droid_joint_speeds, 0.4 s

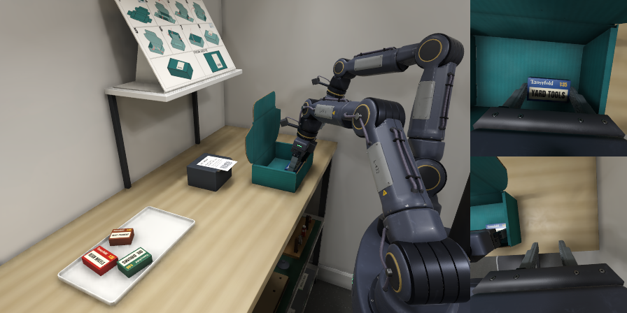R joints -10 2 -44 92 -3 63 -35, 396 -464 129, 28 5 -96, 0 -100 -5, 41. L joints -66 73 -25 48 1 69 53, 443 -280 20, 25 0 -97, -1 -100 0, 82. Torso joints 372. Base. Camera 178 729 528, 41 -81 -42, -90 -45 -1

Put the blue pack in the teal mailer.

[0.00, 0.00, 0.00, 0.00, 0.00, 0.00, 0.00, 0.63, 0.00, 0.00, 0.00, 0.00, 0.00, 0.00, 0.00, 0.15, 0.000, 0.000, 0.000, 0.000]
